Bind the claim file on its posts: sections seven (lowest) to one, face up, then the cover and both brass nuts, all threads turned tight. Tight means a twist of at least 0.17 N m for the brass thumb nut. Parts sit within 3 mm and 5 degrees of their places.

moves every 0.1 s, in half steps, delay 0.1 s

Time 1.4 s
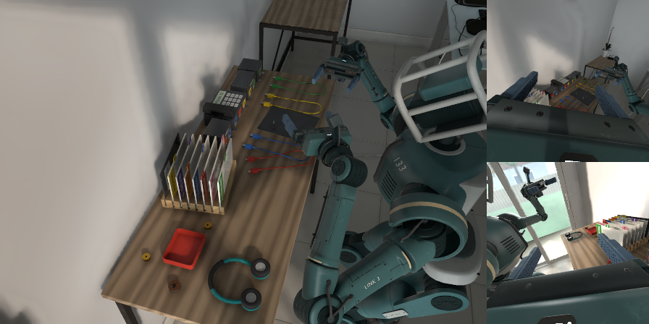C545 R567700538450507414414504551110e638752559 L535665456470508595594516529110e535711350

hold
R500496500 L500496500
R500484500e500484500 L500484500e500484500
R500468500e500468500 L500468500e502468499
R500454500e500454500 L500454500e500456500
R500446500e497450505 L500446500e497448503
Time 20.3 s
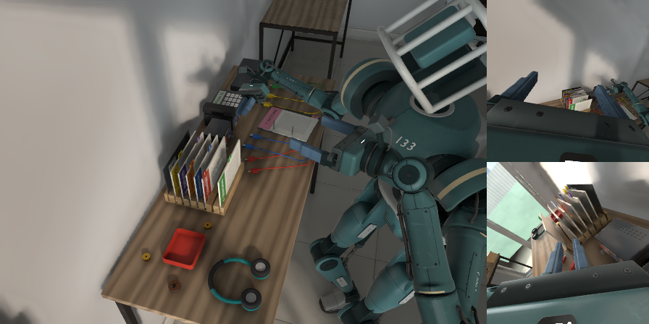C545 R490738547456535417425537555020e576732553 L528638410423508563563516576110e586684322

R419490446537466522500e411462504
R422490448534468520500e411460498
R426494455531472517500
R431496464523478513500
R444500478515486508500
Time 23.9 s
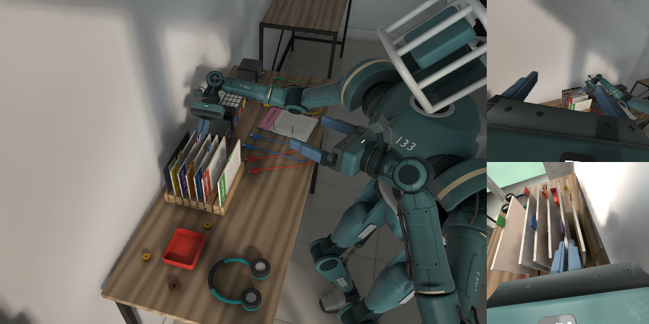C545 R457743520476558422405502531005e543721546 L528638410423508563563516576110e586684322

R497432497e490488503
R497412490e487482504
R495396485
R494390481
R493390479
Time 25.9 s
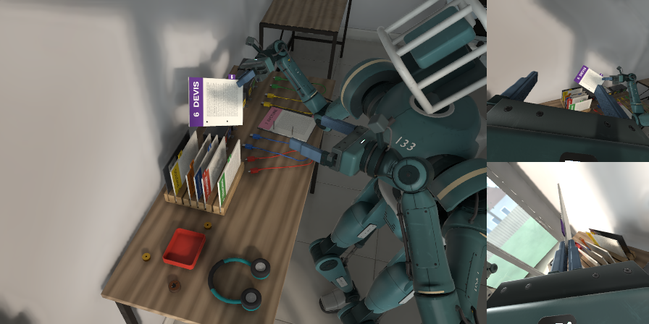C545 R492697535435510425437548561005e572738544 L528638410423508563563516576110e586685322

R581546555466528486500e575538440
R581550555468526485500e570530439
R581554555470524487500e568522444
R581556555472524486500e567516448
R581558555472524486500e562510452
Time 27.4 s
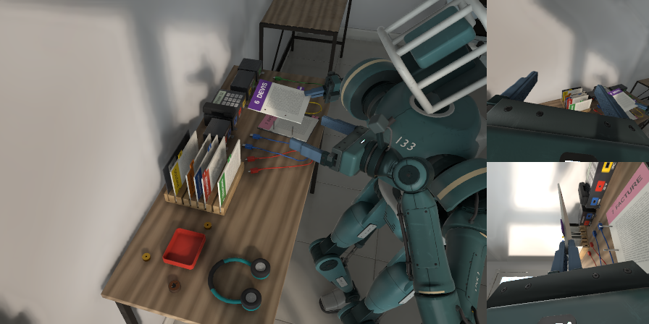C545 R555739578403507477501597525005e618745516 L528638410423508563563516576110e586685322

R549582528487512492500e509494501
R528574514492506496500
R512554504497502499500
R503530501
R500510500
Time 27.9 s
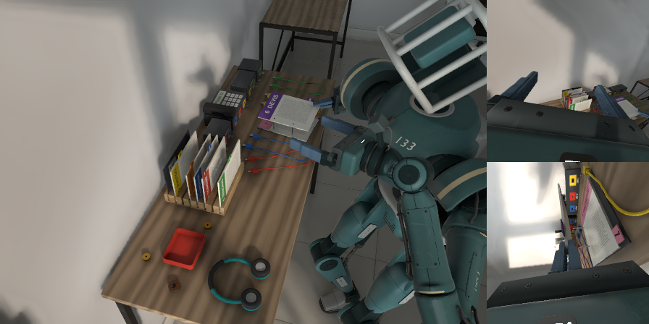C545 R565757583402510484507598516005e620744517 L528638410423508563563516576110e586684322

hold
hold
R499504503499502503500
R499510503497504503500
R499512503
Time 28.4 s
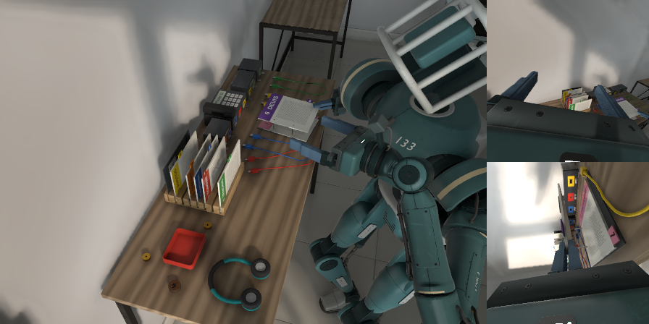C545 R564758583402510485507598516005e620744517 L528638410423508563563516576110e586684322

R498514501498500501500
R500514500
R500512500
hold
hold
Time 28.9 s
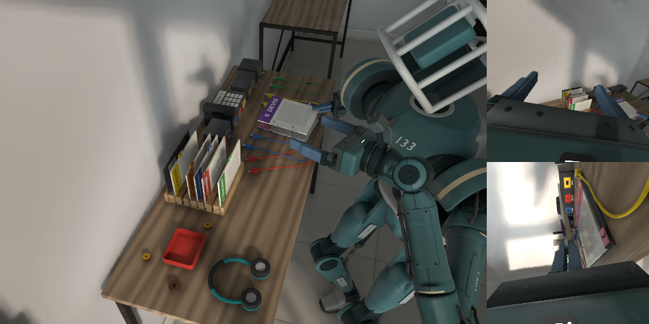C545 R564761583402509485507599515005e619744517 L528638410423508563563516576110e586684322

R500500500
hold
R500500500500500500515
hold
hold
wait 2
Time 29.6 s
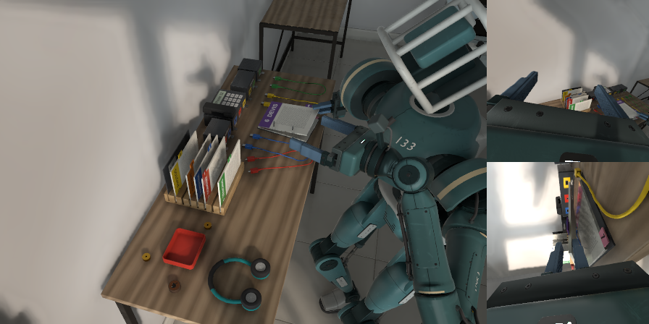C545 R564762583402510485508599515020e619744517 L528638410423508563563516576110e586684322

hold
R500502500498500494500
R500506500496502489500
R503512501495502478500
R505516503493502471500
R505518503491502467500
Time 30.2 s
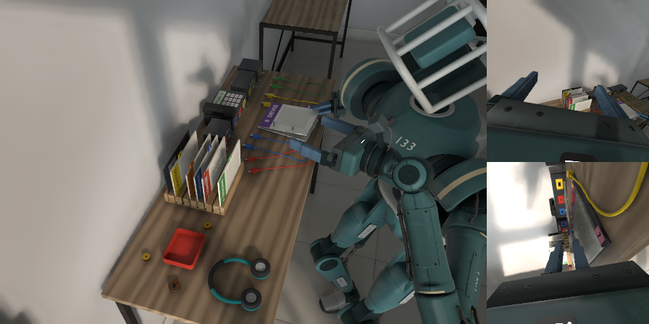C545 R565763584403520486518598512020e621743517 L528638410423508563563516576110e586684322

R505520503491504467500e516492499
R507520502496504468500
R509520501500502468500
R509520501503500470500
R511518503503500472500
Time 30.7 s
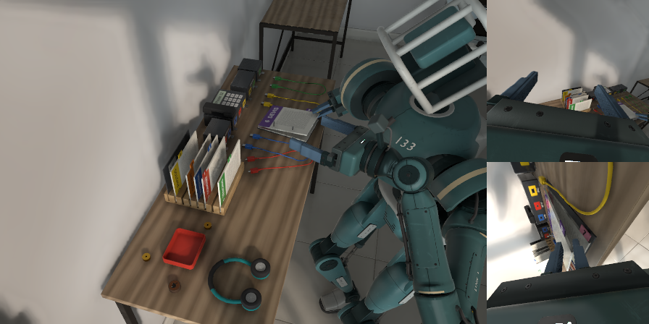C545 R566768584412546487546589507020e626741517 L528638410423508563563516576110e586684322

R520512504502500480500
R528502503503498489500
R522488497503494497500
R503476489508488504500
R468466473515478508500e493506498
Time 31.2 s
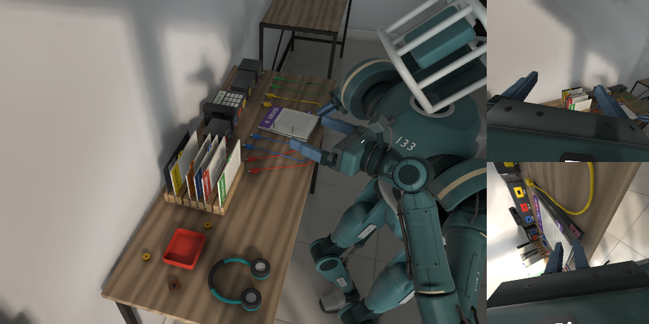C545 R571769584419557486556582511019e630737518 L529638410423508563563516576110e586684322

R436462460523468511500e481512500
R416460450527460512500e477514506
R411458447527458512500e475512513
R410456445528456514500
R413458446528456514500
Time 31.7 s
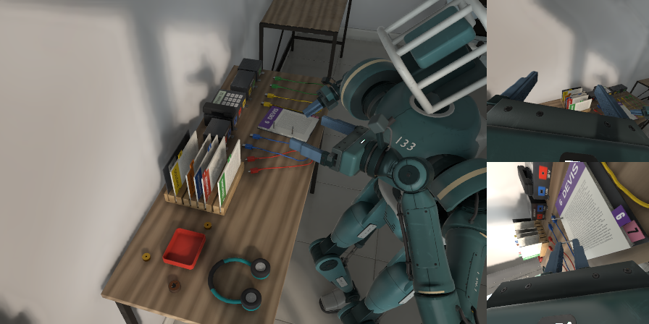C545 R553759573420554473539581544020e626740519 L528638410423508563563516576110e586684322

R413458446528458514500
R413458446528458514500e461510534
R413460446528456514500e452510539
R414462448526456517500
R416466450526456517500
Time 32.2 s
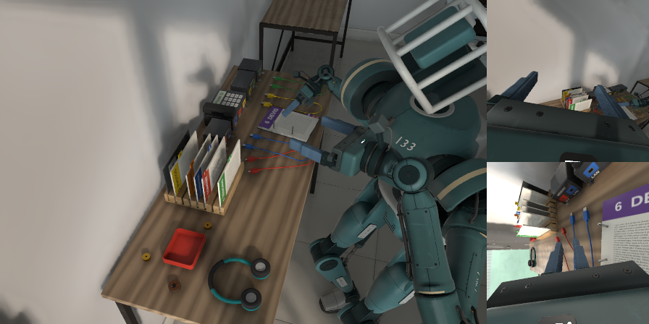C545 R530748559428553456506569572020e617742527 L528638410423508563563516576110e586685322

R416468450525454519500
R419472451525454519500
R422474454523456520500e428494543
R424478455521456520500
R425482457520454523500
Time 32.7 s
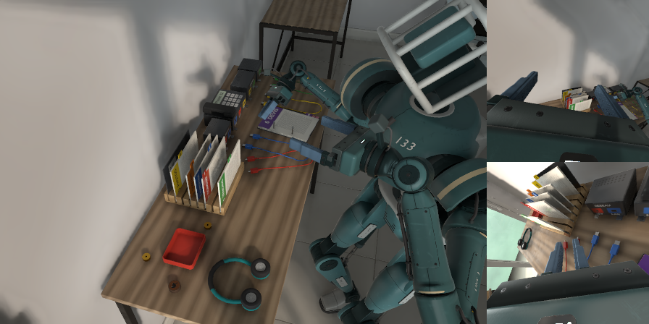C545 R509741546440554440464549580020e601741540 L528638410423508563563516576110e586684322

R427486459520454523500
R430488460518454523500
R433490461516454524500
R434492465516454524500e416476519
R434494465516454524500
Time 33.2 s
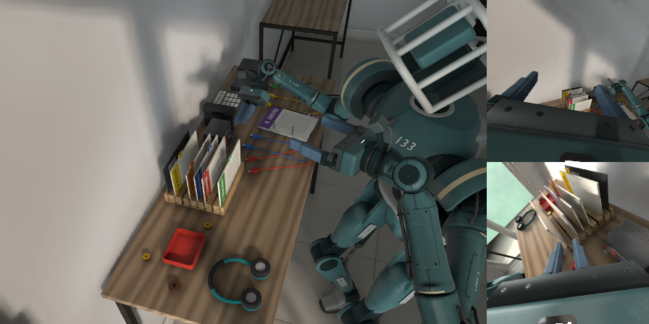C545 R491738536458554427426525562020e581736549 L528638410423508563563516576110e586684322

R436494466516456524500
R444494470515462520500
R454494475512468517500
R464496480508478512500
R472496486504488507500
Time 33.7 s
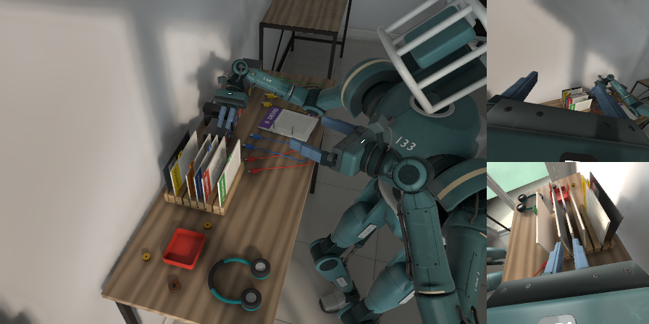C545 R476736528474557422406503534020e561728552 L528638410423508563563516576110e586684322

R482496491
R491498497
hold
R500500500
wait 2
R499508490501498502495
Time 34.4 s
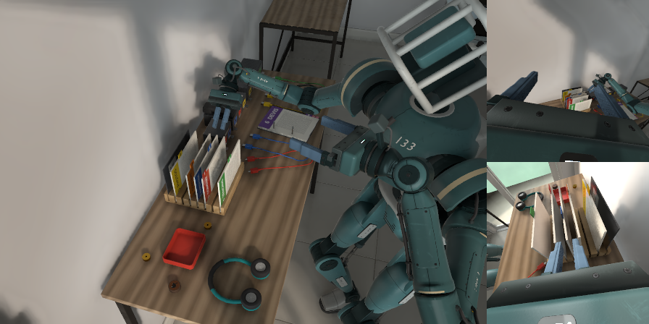C545 R473736526476558422405501531020e556726552 L528638410423508563563516576110e586684322

R497516478
R493524465
R489528459e496520476
R488526462
R490522470
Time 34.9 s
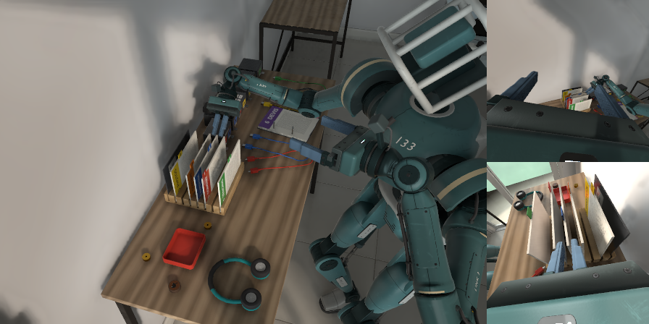C545 R471740520476558422405500530015e556728549 L528638410423508563563516576110e586684322

R495512485
hold
hold
R500500500500500500485
hold
hold
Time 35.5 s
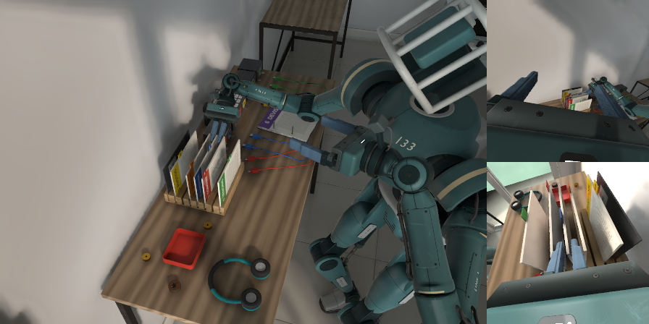C545 R470743516476558422405500530013e555730546 L528638410423508563563516576110e586684322

hold
hold
hold
R500480500
R499458498
R497430490
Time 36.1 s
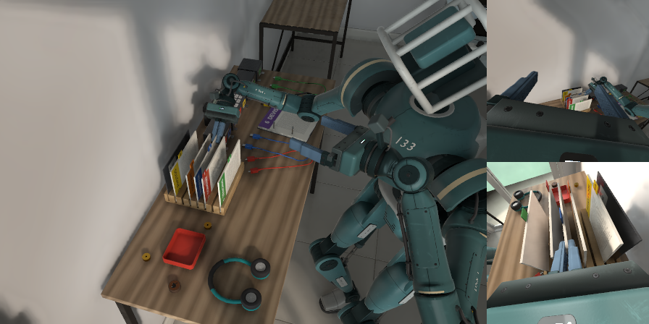C545 R470742516476558422405501530005e555730547 L528638410423508563563516576110e586685322

R494412481e473480502
R489400468498500501500e463476497
R485400454e455472492
R483398449e450468489
R483398449e447464486
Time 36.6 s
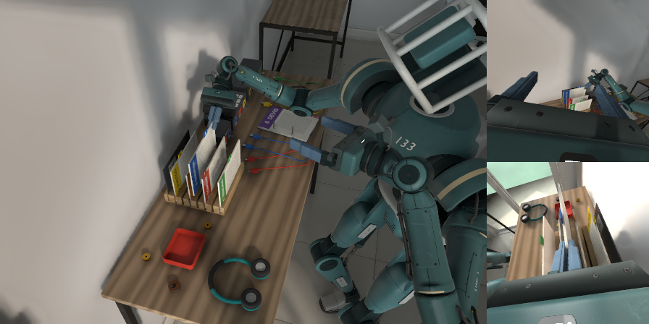C545 R468720510476558422405501530005e547724547 L528638410423508563563516576110e586684322

R483398449e444460483
R489402453496502501500e450460483
R515428482486510496500e491492497
R545458517473520494500e537530511
R570488547463528491500e576564515
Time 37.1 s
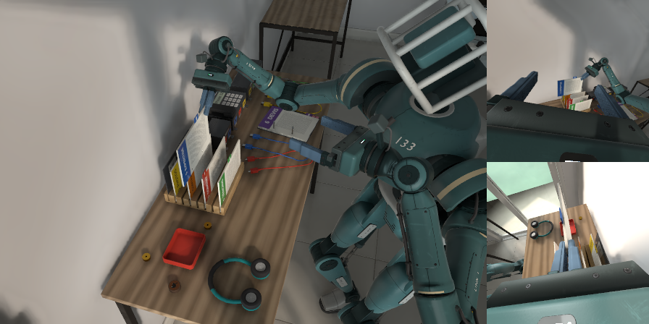C545 R466696499474556421405502533005e536715544 L528638410423508563563516576110e586684322

R581502560461530490500e594578505
R585510567460532488500e598580491
R584512569458532488500e596576477
R584516571458532488500e594568465
R583520572460530488500e589560456
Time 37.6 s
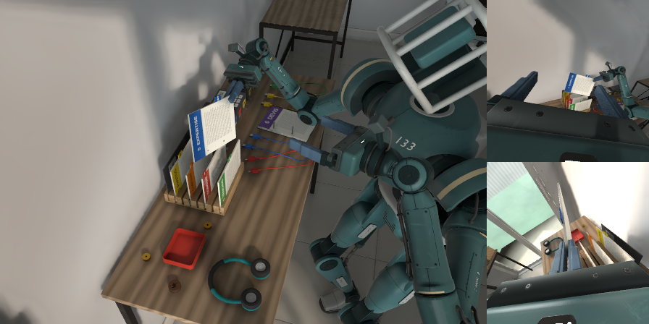C545 R486695513455531416419525553005e559734544 L528638410423508563563516576110e586685322

R583526572462530487500e585550451
R580532571464530487500e582544450
R578538571464530487500e585534451
R578542571464530487500e601522463
R576546572466530486500e599514463
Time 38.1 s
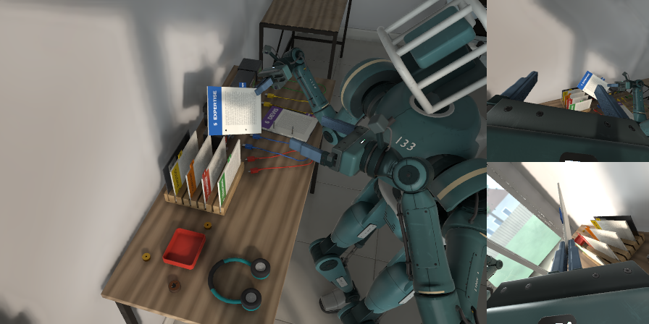C545 R507702532435510425439552560005e581746532 L528638410423508563563516576110e586685322

R576550572468530485500
R572554571468528487500
R571558569468526485500
R571562567470526485500
R569564568472526484500
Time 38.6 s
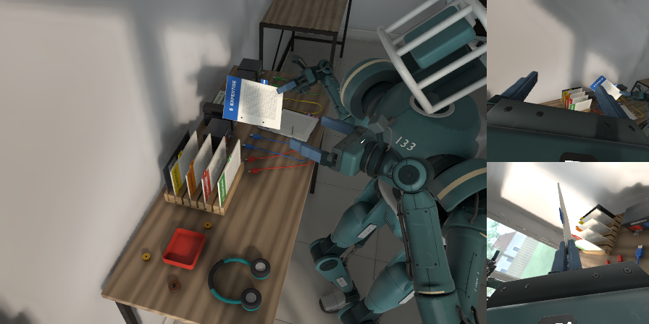C545 R526715550418501443463576554005e602749522 L528638410423508563563516576110e586684322

R569566568472526486500
R566568567472526486500e532494481
R568568566472526484500e527494487
R568568566472526484500
R569570568474526483500
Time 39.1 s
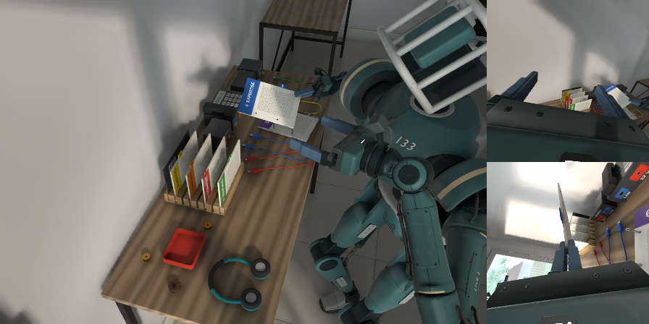C545 R544732568407501464486591539005e612747516 L528638410423508563563516576110e586684322

R566570567474524485500
R564570559474522485500
R560570548477522487500
R541560522487514492500e505498496
R523546499495506497500
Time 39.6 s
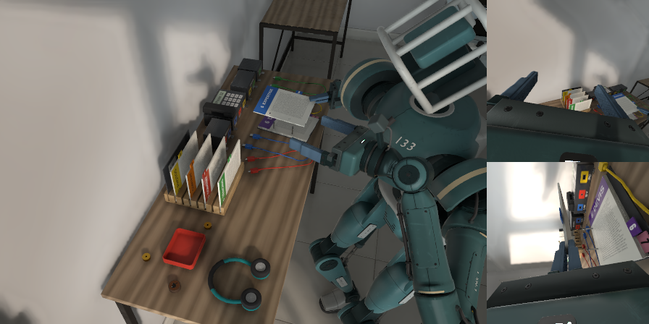C545 R561751583402508483505598517005e620744518 L528638410423508563563516576110e586684322

R506524492
R503508495
hold
R500500500
hold
R500500500
R502506499
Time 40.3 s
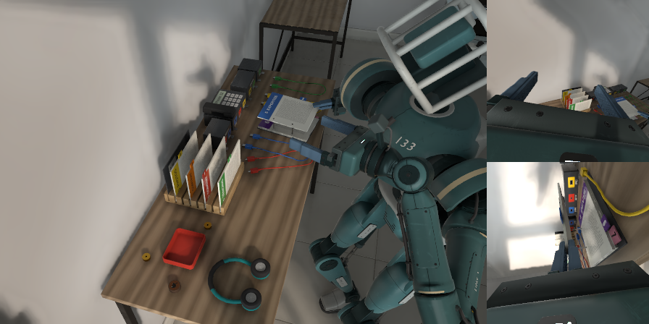C545 R564757583402510486507599515005e619744516 L528638410423508563563516576110e586684322

R503512501
R503514501
R500514500
R500514500
R500512500
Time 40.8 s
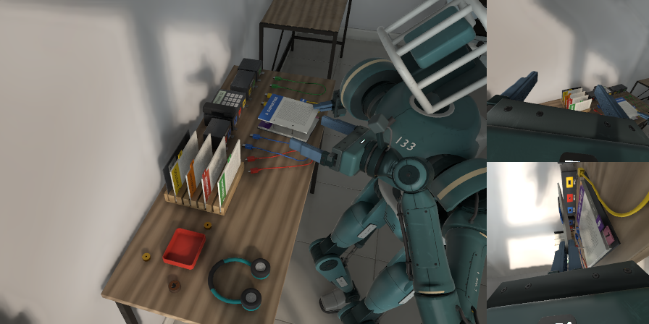C545 R565760583401509485507599515005e619744517 L528638410423508563563516576110e586684322

R500508500
hold
hold
hold
R500498500500500500515
hold
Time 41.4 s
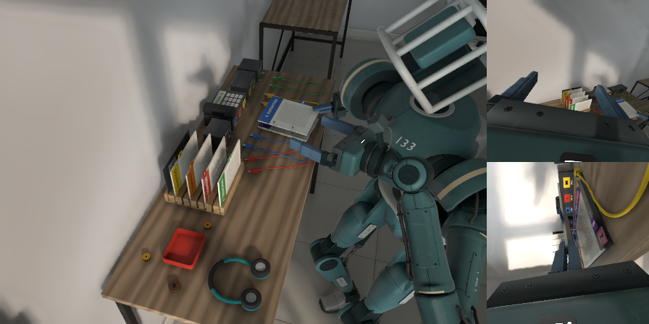C545 R565762583402510485507599515005e619744517 L528638410423508563563516576110e586684322

hold
hold
hold
hold
R501504502498500494500
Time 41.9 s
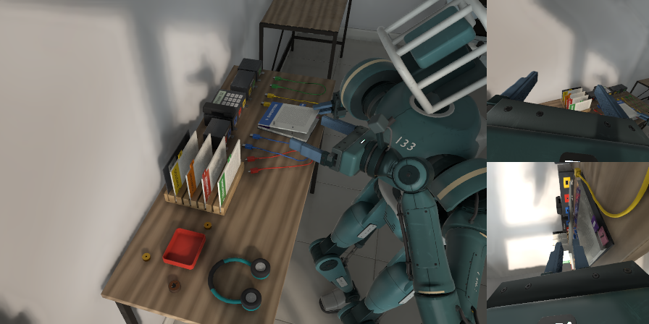C545 R565762583402510485507599515020e619744517 L528638410423508563563516576110e586684322

R501508502496500487500
R503510501494502477500
R504514501493504471500
R505516503491504467500
R507518502493502465500e518490503
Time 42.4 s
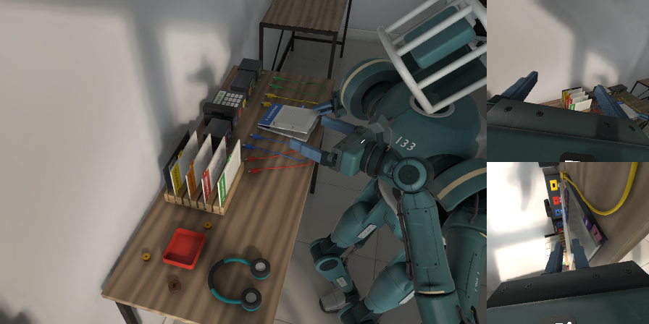C545 R565764584404526486525596510020e622743517 L528638410423508563563516576110e586684322

R507518502495502466500
R509518501500502468500
R511518503503500470500
R514514504503500472500
R525506505503500482500
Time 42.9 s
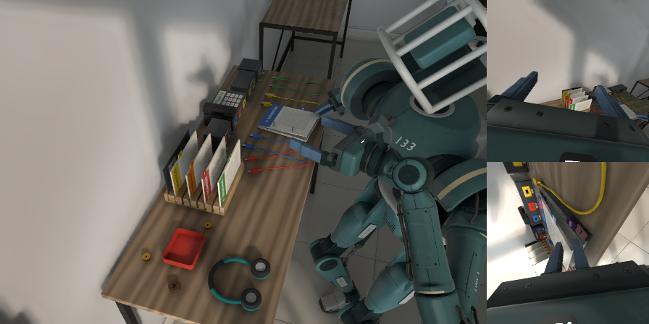C545 R568769584416552487552585508020e627740517 L528638410423508563563516576110e586684322

R535496503502498493500
R520474496507492502500
R489454485513484506500
R452450469519472513500e488506502
R427456459525462517500e477514506
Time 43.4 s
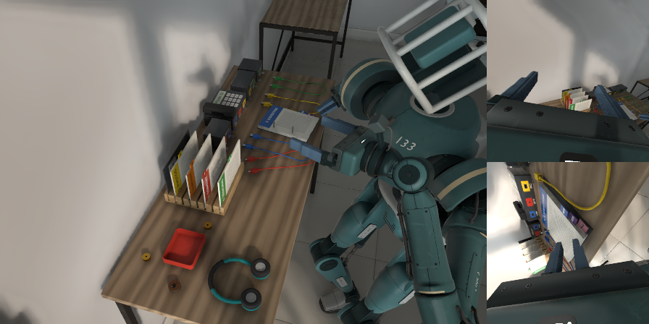C545 R570763583418556484553583518020e631737518 L529638410423508563563516576110e586684322

R415460454530458522500e470518510
R415460452530456522500e471516514
R416460450530456522500e466514519
R416460450530456522500e464512524
R418460449530456522500e461510530
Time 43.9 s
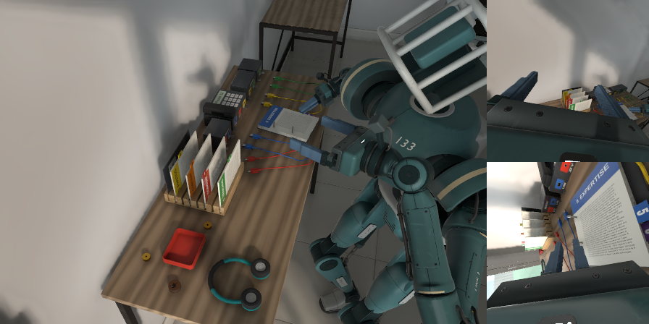C545 R549753570419547466524580555020e624740521 L528638410423508563563516576110e586684322

R418460449530456522500e459508535
R422464450530456522500e455508536
R424468449530454522500e451506537
R428472446528454520500e449504538
R431474445528456520500e449500536
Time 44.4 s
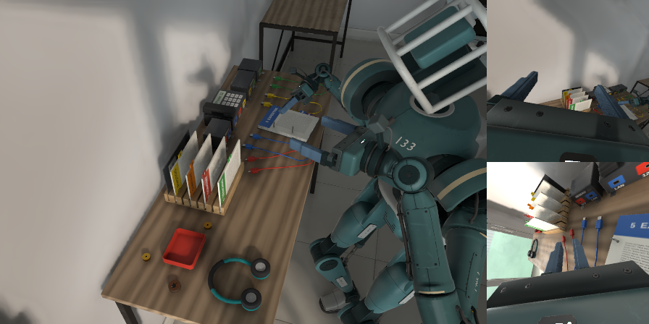C545 R528743557428544447482562576020e613743529 L528638410423508563563516576110e586684322

R435478443526456521500e446500535
R437482443526454523500
R441486442526452521500
R443488441526452521500e457478550
R447492440524454522500e457474550
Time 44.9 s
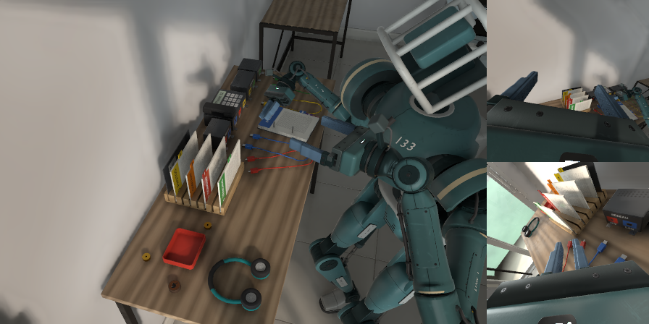C545 R511739542446547430440537571020e599742539 L528638410423508563563516576110e586684322

R450494438522454522500
R450494438522454522500
R452496442523454520500
R456498449521460518500
R463496457518466515500
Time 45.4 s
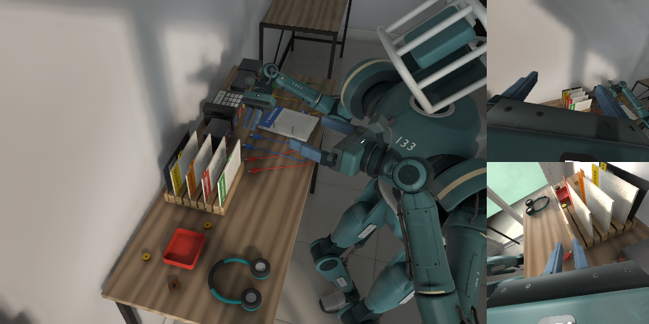C545 R498737526468554422411510544020e584737549 L528638410423508563563516576110e586684322

R475492468511478509500
R483488480506488504500
R491490490503494503500
R494494496
hold
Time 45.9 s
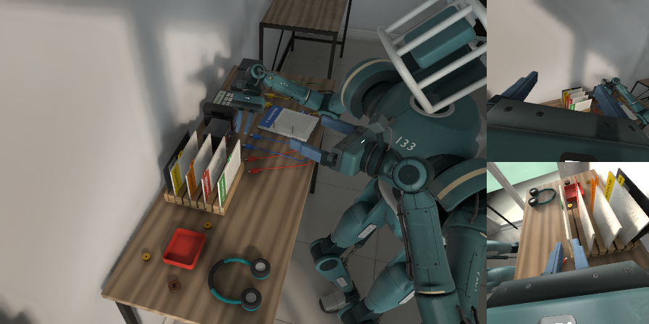C545 R493735520476558422405501530020e574733552 L528638410423508563563516576110e586684322

hold
hold
R498508488498500501495
R492518475
R488526464e493516479
R486528458501498502500
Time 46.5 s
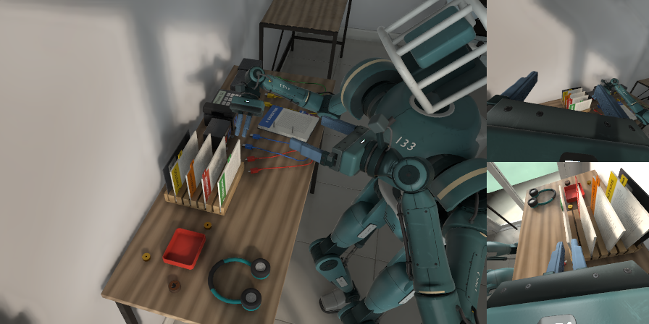C545 R491738517476558422405501530015e574734551 L528638410423508563563516576110e586684322

R487526460
R490520470
R495512485
R498504494
hold
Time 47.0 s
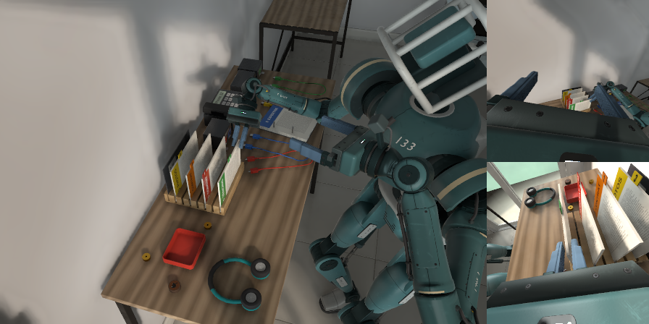C545 R489743509476558422404500530015e573737547 L528638410423508563563516576110e586684322

hold
R500500500500500500485
hold
hold
hold
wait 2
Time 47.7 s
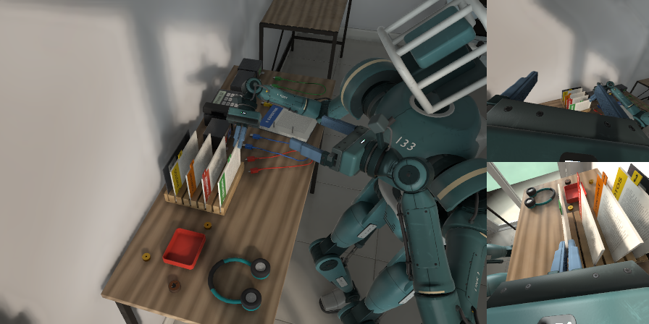C545 R489743509476558422405500530005e573737547 L528638410423508563563516576110e586684322

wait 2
R500482500
R503460501
R506432504
R514416510496504499500e488486514
R530420528486516496500e516500505
R545436548477530495500e549516495
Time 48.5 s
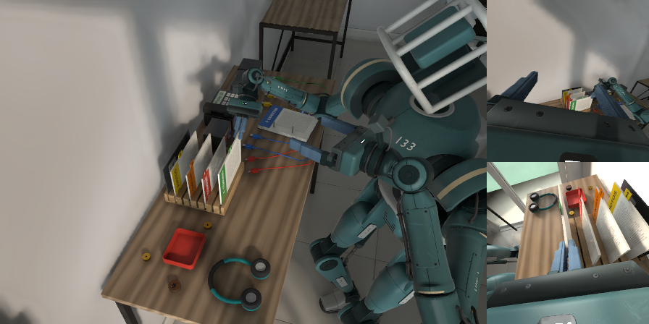C545 R490731510475558422405501531005e570734550 L528638410423508563563516576110e586684322

R556450562472540490500e570526483
R562454568467544490500
R565460569465544488500
R564470572465542488500
R564482572465542488500
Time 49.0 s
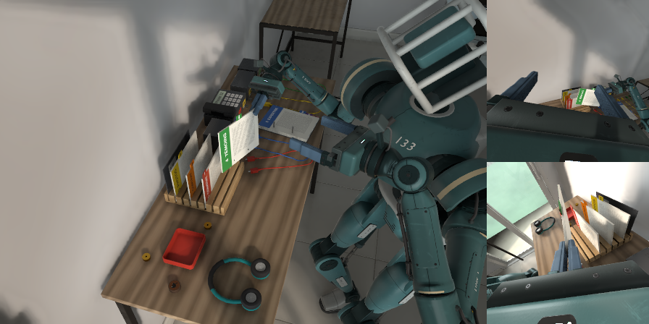C545 R504717526452541422421518558005e586739545 L528638410423508563563516576110e586684322

R564492572462542487500
R565504571460542488500
R565514571460540488500
R564526572460538488500e551514445
R564536572458538487500e545510445
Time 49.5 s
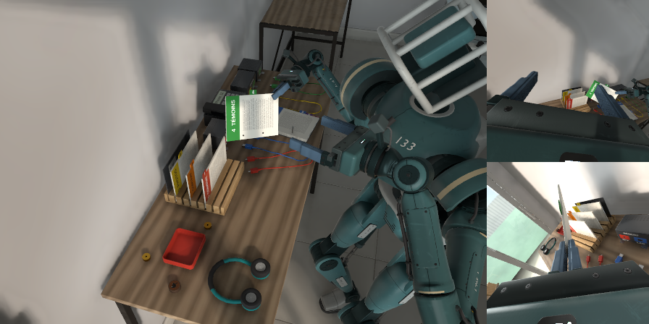C545 R521715544429524434450548572005e604744534 L528638410423508563563516576110e586684322

R565548571456536487500
R565556569456534487500
R564564567458534488500
R562568566458532488500
R562568566458532488500
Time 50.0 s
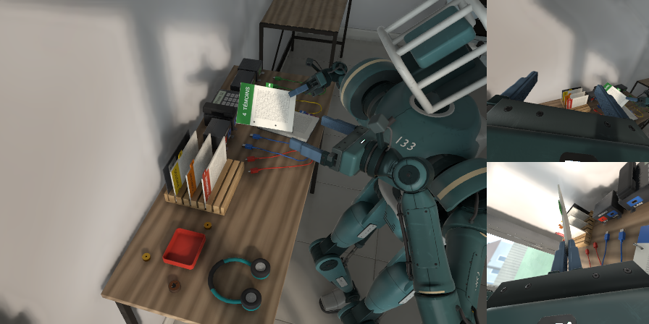C545 R538728562412512454479578560005e615745522 L528638410423508563563516576110e586684322

R562568566458532488500e517498482
R561570564458530488500
R560570562459530490500
R560566554465528490500
R555560541472522492500
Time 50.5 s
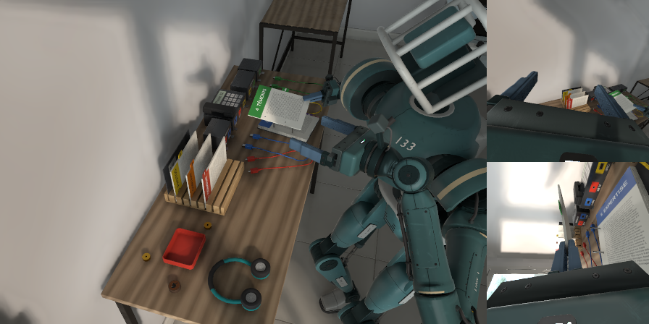C545 R554746579403508476501596529005e620743518 L528638410423508563563516576110e586684322

R544548517482512495500
R533534498
R518518490497502499500
hold
hold
